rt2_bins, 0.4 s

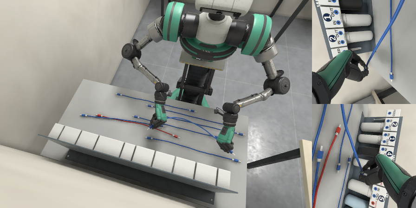R 521 -189 141, 60 -49 -64, 62 78 -2, 2, tips 15 34 125, 16 57 126, 7 45 63, -10 42 56, -22 42 51. L 537 230 137, 43 63 -64, -81 58 3, 1, tips 16 -36 124, 16 -59 125, 7 -45 63, -11 -43 56, -22 -42 51. Base. Camera 811 -65 1022, -43 -14 -89, -27 96 -2

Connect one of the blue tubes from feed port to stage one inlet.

0 126 156 156 131 131 163 255 128 128 128 128 128 128 128 128 128 128 128 128 128 128 128 115 123 155 123 129 72 255 128 128 128 128 128 128 128 128 128 128 128 128 128 128 128 128 128 128
